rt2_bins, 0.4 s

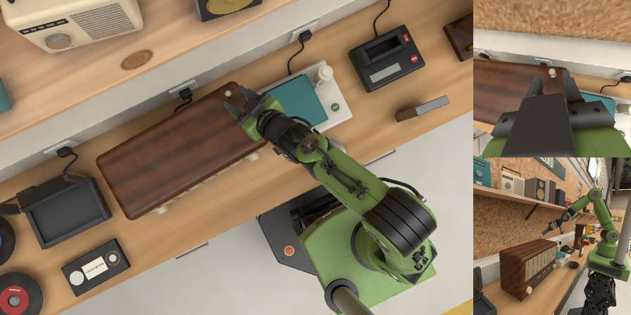R 509 182 331, 71 26 -66, 35 -94 1, 42. Camera 349 268 1289, 4 -3 -100, -44 -90 1

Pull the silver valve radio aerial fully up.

0 147 135 110 129 128 128 163
